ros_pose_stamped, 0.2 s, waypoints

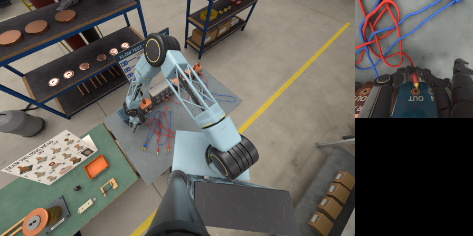R 334 563 63, 0 0 -100, -68 73 0, 0, tips 0 -14 177, 30 106 172, 0 9 179, -30 94 176. Base. Head 5 68. Camera -3 209 1060, 38 4 -92, 10 -100 0
pose: {position: {x: 0.3344, y: 0.5635, z: 0.0632}, orientation: {x: 0.366, y: -0.930, z: 0.000, w: 0.002}}
gripper: {position: 0.0000}
thumb: {thumb_x: 0.0000, thumb_y: -0.0136, thumb_z: 0.1769}
index: {index_x: 0.0303, index_y: 0.1060, index_z: 0.1717}
middle: {middle_x: 0.0000, middle_y: 0.0086, middle_z: 0.1790}
ring: {ring_x: -0.0303, ring_y: 0.0940, ring_z: 0.1762}
base: {forward: 0.0000, left: 0.0000, turn_left: 0.000}
head: {pan: 0.095, tilt: 1.179}

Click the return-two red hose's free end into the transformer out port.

pose: {position: {x: 0.3400, y: 0.5650, z: 0.0620}, orientation: {x: 0.366, y: -0.930, z: 0.008, w: 0.023}}
thumb: {thumb_x: 0.0000, thumb_y: -0.0005, thumb_z: 0.1717}
index: {index_x: 0.0303, index_y: 0.1073, index_z: 0.1701}
middle: {middle_x: 0.0000, middle_y: -0.0090, middle_z: 0.1707}
ring: {ring_x: -0.0303, ring_y: 0.0941, ring_z: 0.1761}
base: {forward: 0.0001, left: 0.0000, turn_left: 0.000}
head: {pan: 0.093, tilt: 1.178}
